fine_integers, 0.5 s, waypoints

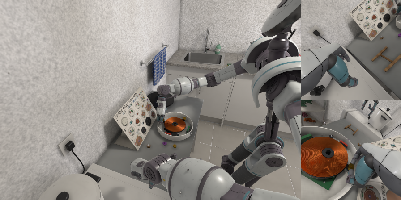R 611 -65 824, 0 -2 -100, -2 100 -2, 8, tips 23 36 133, 27 75 135, 9 54 88. L 522 500 955, 1 0 -100, -95 31 -1, 50, tips 21 -10 153, 21 -106 155, 8 -54 93. Base. Camera 301 880 1702, 33 -76 -56, -93 -37 -4
61149,-6502,82426,387,-31410,362,836,2327,3565,13275,2695,7458,13467,898,5422,8826,52189,49959,95533,-18477,25340,-57,4960,2115,-1014,15299,2102,-10587,15454,841,-5441,9255,0,0,0

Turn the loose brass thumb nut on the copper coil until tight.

60963,-6575,82626,-13399,-28538,-83,0,2465,3930,13166,2696,6946,13265,900,5431,8021,52193,50057,95478,-18418,25446,-3,4936,2124,-1044,15299,2104,-10607,15454,843,-5401,9182,-63,-30,4
